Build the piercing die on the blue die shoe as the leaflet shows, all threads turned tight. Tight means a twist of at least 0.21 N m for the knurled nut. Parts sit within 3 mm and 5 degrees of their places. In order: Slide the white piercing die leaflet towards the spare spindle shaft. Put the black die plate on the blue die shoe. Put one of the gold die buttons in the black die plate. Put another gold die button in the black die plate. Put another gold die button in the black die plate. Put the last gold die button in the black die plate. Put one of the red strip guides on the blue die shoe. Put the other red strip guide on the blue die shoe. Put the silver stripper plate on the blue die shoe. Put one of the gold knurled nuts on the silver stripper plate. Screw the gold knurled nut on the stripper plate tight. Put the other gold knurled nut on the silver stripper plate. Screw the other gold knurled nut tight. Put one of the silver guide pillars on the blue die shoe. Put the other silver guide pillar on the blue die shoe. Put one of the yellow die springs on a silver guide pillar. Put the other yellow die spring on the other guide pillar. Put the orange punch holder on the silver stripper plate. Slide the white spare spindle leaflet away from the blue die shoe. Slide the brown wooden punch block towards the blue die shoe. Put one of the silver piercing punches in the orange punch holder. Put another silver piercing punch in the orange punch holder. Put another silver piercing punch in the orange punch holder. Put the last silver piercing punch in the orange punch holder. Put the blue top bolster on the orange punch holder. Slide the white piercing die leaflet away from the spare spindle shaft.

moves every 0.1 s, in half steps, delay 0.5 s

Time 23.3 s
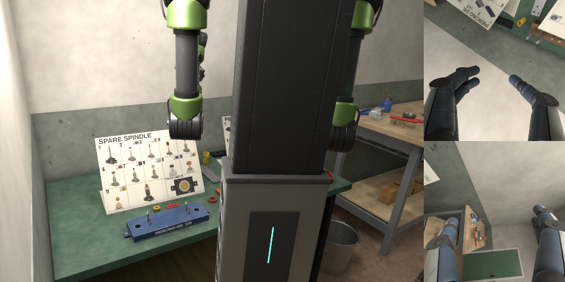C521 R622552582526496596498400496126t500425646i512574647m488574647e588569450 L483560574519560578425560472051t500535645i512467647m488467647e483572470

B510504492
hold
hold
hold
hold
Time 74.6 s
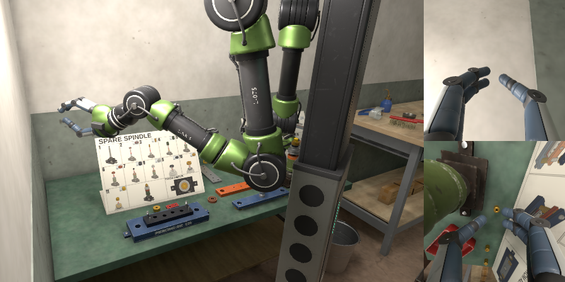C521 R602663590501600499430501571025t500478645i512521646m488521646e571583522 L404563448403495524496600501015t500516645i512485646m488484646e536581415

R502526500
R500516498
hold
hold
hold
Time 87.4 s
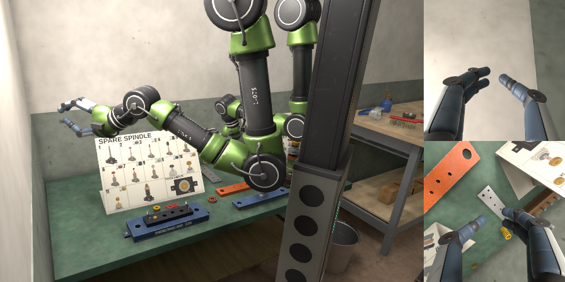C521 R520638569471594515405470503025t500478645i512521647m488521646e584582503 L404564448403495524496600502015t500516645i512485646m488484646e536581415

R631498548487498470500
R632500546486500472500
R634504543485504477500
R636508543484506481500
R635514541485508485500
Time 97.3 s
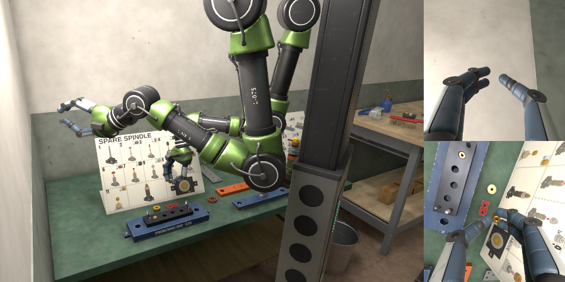C521 R466646508469595502422473557005t500489645i512511646m488512646e558583516 L403564448403496524496600502015t500516645i512485646m488484646e536581415

R506538468
hold
hold
hold
hold
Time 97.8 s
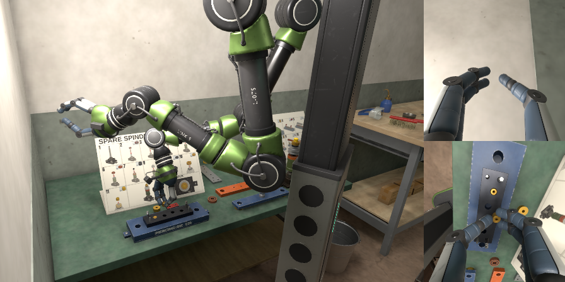C521 R464656483496600501428496570005t500489645i512511646m488512646e537578510 L403564447403496524496600502015t500516645i512485646m488484646e536581415

hold
hold
hold
R504500501
hold
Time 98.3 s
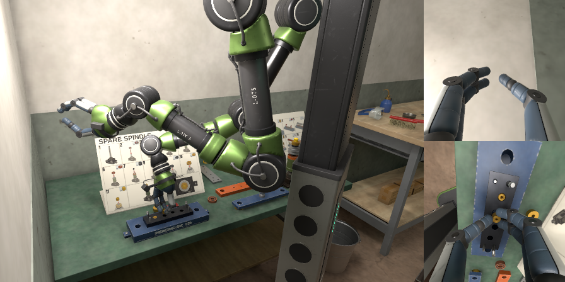C521 R464659480499600501429499571005t500489645i512511646m488512646e532576508 L404564448403495524496600502015t500516645i512485646m488484646e536581415

Ri500499500m500498500
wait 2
R502502500
R503504497
R503506497
R504508499
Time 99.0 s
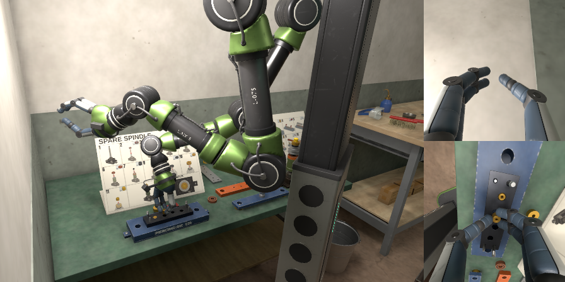C521 R464660480499600501429499571005t500489645i512511647m488512647e533576508 L403564448403495524496600502015t500516645i512485646m488484646e536581415

R502508500
R502508502
R502508500
R502508502
R502506500
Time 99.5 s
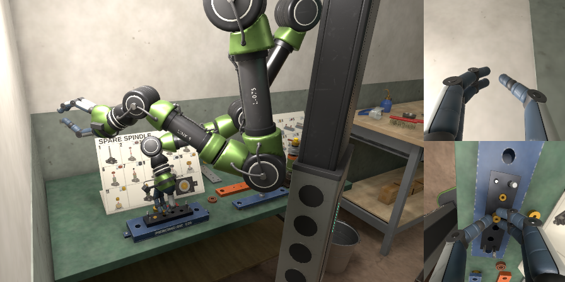C521 R465660480499600501429499571005t500489645i512511647m488511647e532576508 L403564448403495524496600502015t500516645i512485646m488484646e536581415

hold
hold
hold
R502500500
R502498500t500501500i500499500
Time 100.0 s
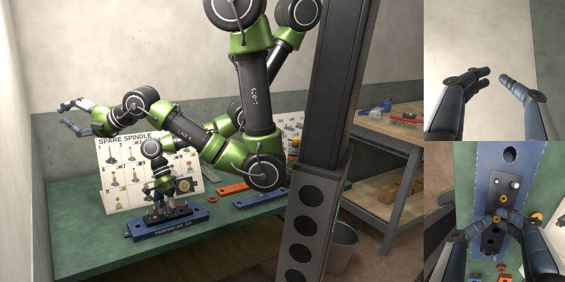C521 R465662480499600501429499571005t500489645i512511647m488511647e532575508 L403564448403495524496600502015t500516645i512485646m488484646e536581415

Ri500499500m500499500
Rt500499500i500501500m500501500
Rt500498500i500502500m500502500
Rt500496500i500504500m500504500
Rt500495500i500505500m500505500
Rt500495500i500505500m500505500
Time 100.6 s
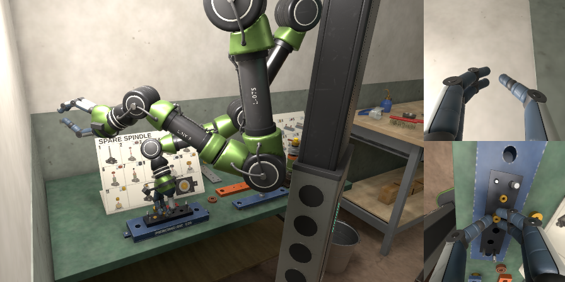C521 R464662480499600501429499571005t500489645i512511647m488511647e531575508 L403564448403496524496600502015t500516645i512485646m488484646e536581415

Rt500496500
hold
hold
hold
hold
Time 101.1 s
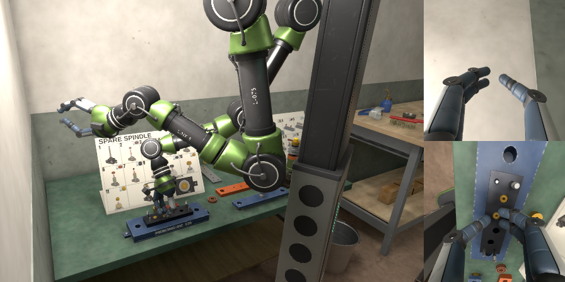C521 R465662480499600501429499571014t500484645i512516647m488516647e532575508 L403564448403495524496600502015t500516645i512485646m488484646e536581415

R502474502
R505452505500500502500t500497501i500503500m500503500
R515438532502492510500
R525442562506484517500t500497500
R539462596509474523500
R547482617510466529500
R554496628512462528500
R556498631512458528500
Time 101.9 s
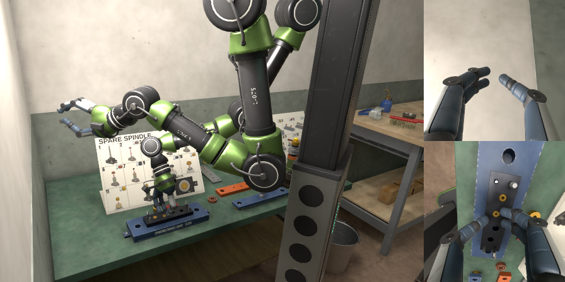C521 R464659480499600501429499571021t500481645i512519647m488519647e533576508 L403564448403496524496600502015t500516645i512485646m488484646e536581415

R560494628514456526500
R566490627513454522500
R571484624514452517500
R577480621513452514500
R580476616510450510500
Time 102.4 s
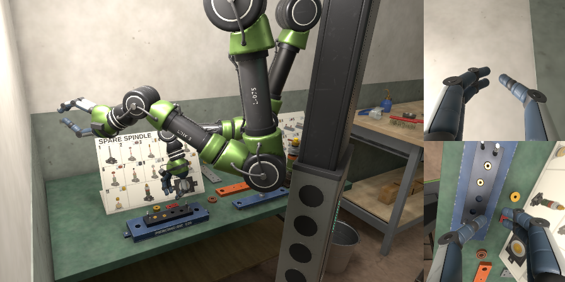C521 R471652498482598504419483557026t500478645i512521647m488521647e552582514 L404564448403495524496600502015t500516645i512485646m488484646e537581415

R585474613509450506500
R590472608507450503500
R595472602505452497500
R602472597503454493500
R605472592500456490500
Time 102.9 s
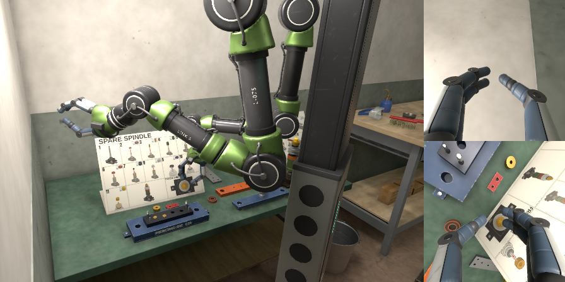C521 R484649524466594503410466526026t500478645i512521647m488521647e572584515 L404564448403495524496600502015t500516645i512485646m488484646e536581415

R612474587498458488500
R615474580495462487500
R620478575493464485500
R623480568491466486500
R626482563489468486500
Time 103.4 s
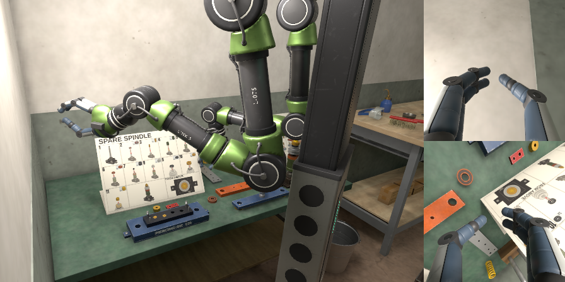C521 R502644546464593493407464493026t500478645i512521647m488521647e583583509 L404564448403495524496600502015t500516645i512485646m488484646e536581415

R627482561489470486500
R629484559489474486500
R630488556489476486500
R632490552489478486500
R634494551489480486500
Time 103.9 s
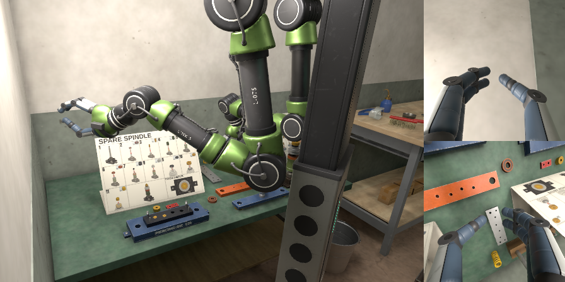C521 R526639562475595480410470469026t500478645i512521647m488521647e581582503 L404564448403495524496600502015t500516645i512485646m488484646e536581415

R634498551489482488500
R634502551492484490500
R634508551496486491500
R632512554498488490500
R632516554502492491500
